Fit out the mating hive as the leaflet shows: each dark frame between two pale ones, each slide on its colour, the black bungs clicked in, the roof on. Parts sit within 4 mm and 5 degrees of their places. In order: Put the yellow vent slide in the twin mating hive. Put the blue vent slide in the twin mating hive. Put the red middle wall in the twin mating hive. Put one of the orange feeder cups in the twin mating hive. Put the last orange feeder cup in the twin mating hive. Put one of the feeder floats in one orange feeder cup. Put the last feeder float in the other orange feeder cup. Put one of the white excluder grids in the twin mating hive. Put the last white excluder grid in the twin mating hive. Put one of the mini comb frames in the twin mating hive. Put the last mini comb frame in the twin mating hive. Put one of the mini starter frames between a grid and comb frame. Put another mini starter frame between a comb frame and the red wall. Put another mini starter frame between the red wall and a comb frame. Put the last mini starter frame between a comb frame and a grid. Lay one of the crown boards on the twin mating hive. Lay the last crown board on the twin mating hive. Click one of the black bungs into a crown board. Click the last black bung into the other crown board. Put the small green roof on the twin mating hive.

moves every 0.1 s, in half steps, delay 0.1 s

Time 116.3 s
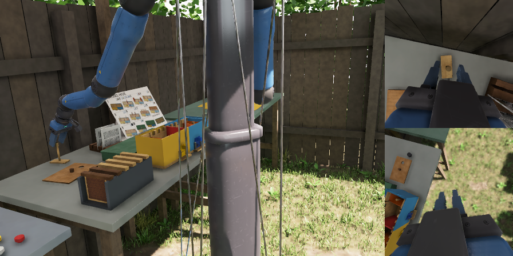C514 R581543649499585553600500502019e566548561 L328603605455586521542500591044e414530543

L500502500
hold
L502498499500500500460
L500500500500500500460
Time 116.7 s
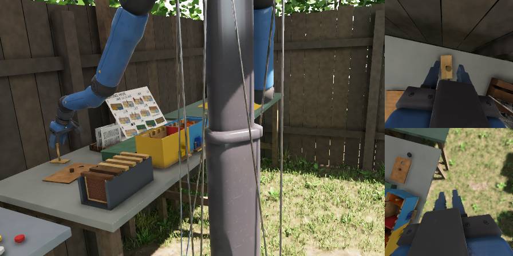C514 R581543649499585553600500502019e566548561 L328604605455586521542500591044e414529544

L500500500500500500460
hold
L500500500499500498467
L500498500
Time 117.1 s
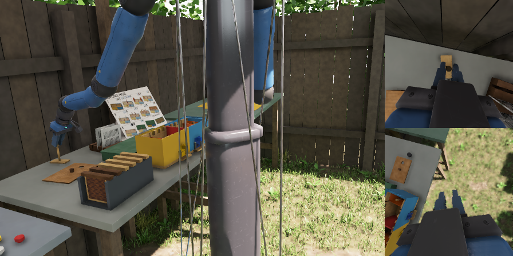C514 R581543649499585553600500502019e566548561 L329604605455587521542500591013e414530544

hold
hold
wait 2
L504480499501502502500
L514460498
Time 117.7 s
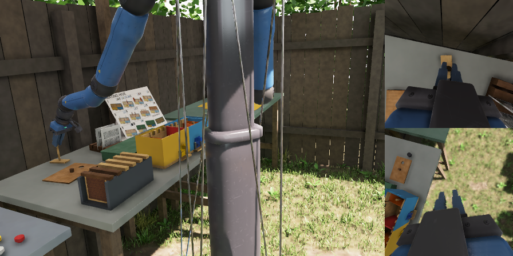C514 R581543649499585553600500502019e566548561 L328604605455587521542500591012e414529544

L542452494500504500500
L571450487500508500500
L588450483498508501500
L595452482500506500500
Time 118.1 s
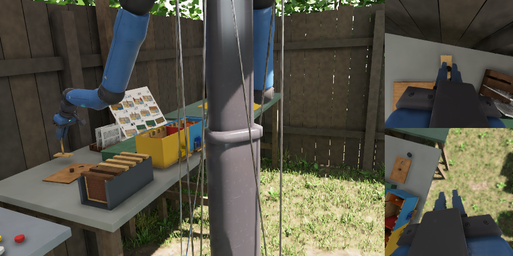C514 R581543649499585553600500502019e566548561 L337594603455587523546500589012e423538537

L598456483499506498500
L599458484499508498500
L598460483500506500500
L598462483500506500500
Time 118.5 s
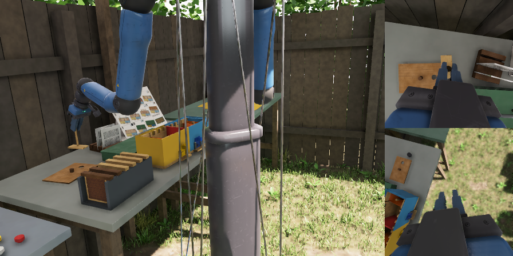C514 R581543649499585553600500502019e566548561 L359584599457587525551500586012e439546528

L601462483500506500500
L601460483499506498500
L601462483499506498500
L602464484500506500500
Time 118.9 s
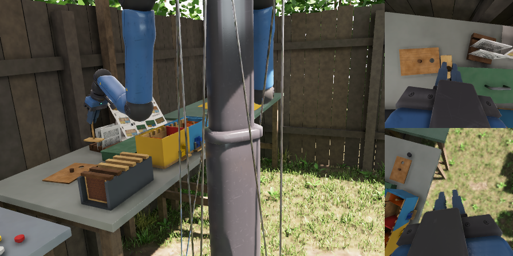C514 R581543649499585553600500502019e566548561 L380575595458586527554500584012e450549518

L602466484500506500500
L601466483499506498500
L602468482499506498500
L604470483500506500500
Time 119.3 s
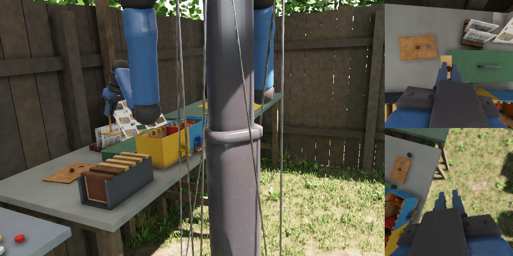C514 R581543649499585553600500502019e566548561 L403567591459586529558501581012e458550509

L605472485500506500500
L605474485500508497500
L606480486500508497500
L605488485500506500500
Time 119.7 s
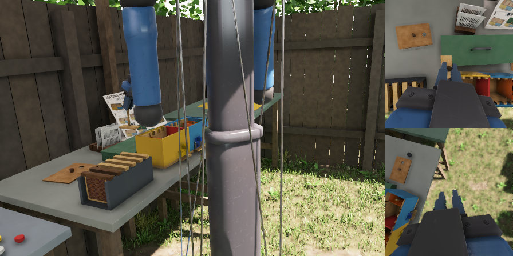C514 R581543649499585553600500502019e566548561 L426561587460586531562500578012e460550501

L596504487500506500500
L583520490499508498500
L557534493499506498500
L529542497499504498500
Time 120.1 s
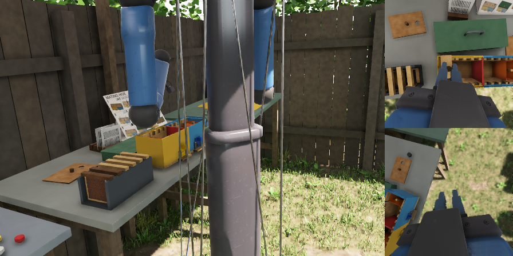C514 R581543649499585553600500502019e566548561 L446561583462586533566501575012e457550496

L510528499
L503510500502502499500
hold
hold
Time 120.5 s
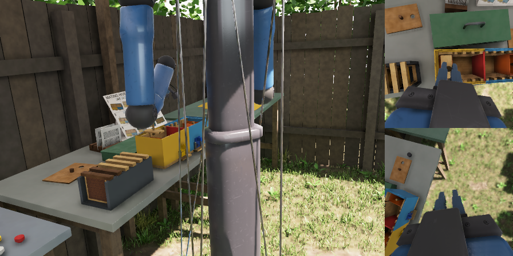C514 R581543649499585553600500502019e566548561 L450567583463587533568500574012e456549493

hold
hold
hold
L502516499
L503532497498500501500
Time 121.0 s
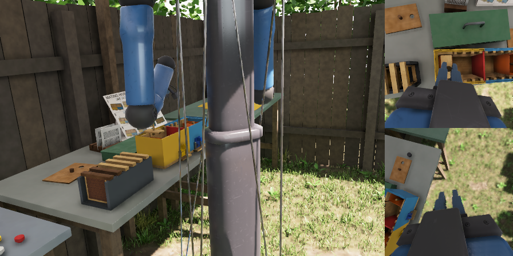C514 R581543649499585553600500502019e566548561 L450567583463587534568500574012e456549492

L502536496
L502534496
L502532499
L500530500
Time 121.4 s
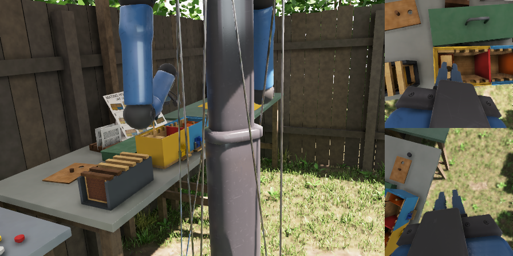C514 R581543649499585553600500502019e566548561 L451575582463587533568501574012e455549489

L500542500
L499558498
L499568498
L500568500
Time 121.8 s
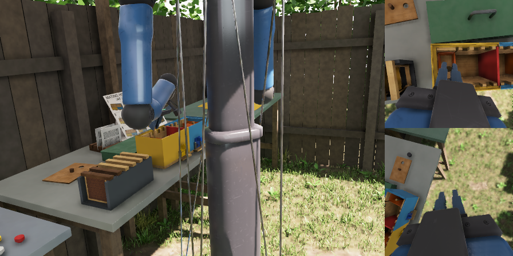C514 R581543649499585553600500502019e566548561 L450586582463587533568501574012e454548487

L500558500
L502544499
L502530499
L499520498
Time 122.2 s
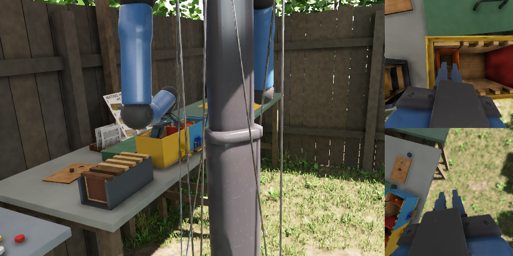C514 R581543649499585553600500502019e566548561 L451598582463587533568501574012e454548485

hold
L500502500
hold
hold
L500502500500500500510
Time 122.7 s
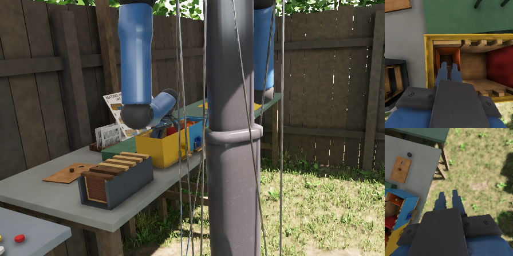C514 R581543649499585553600500502019e566548561 L450599582463587533568501574012e454548485

L500502500500500500507
hold
hold
L500500500
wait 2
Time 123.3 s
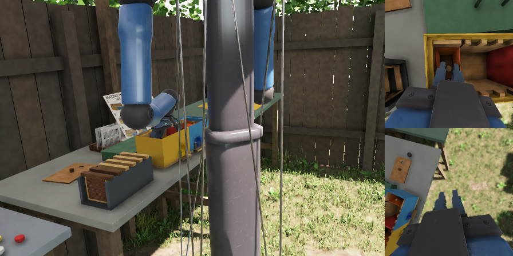C514 R581543649499585553600500502019e566548561 L450600582463587533568501574019e454548485

hold
L500480500
L500460500
L500448500500502500500
L497444503498506501500
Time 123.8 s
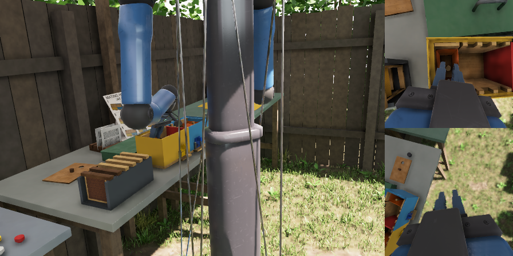C514 R581543649499585553600500502019e566548561 L450594582463587534568501573019e454548485

L488454513497516500500
L477468525497526497509
L463480537497532497500
L451484547499534498500
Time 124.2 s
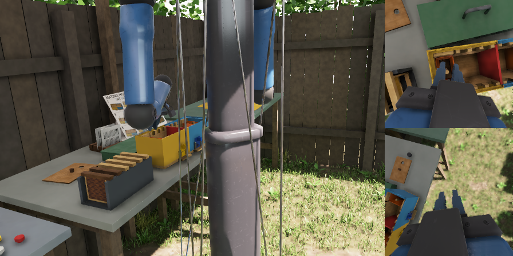C514 R581543649499585553600500502019e566548561 L447585586469588537578501562019e456548486

L441486555499536498500
L438490557497536500500
L434492558497536500500
L433492560497536500500
